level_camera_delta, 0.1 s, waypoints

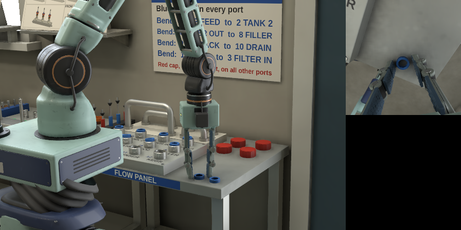R 58 502 1449, -1 100 0, 99 1 12, 39. Base. Camera 527, -1 24 97, 100 2 0

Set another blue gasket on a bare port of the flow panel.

R500500500500500500461 B500500500
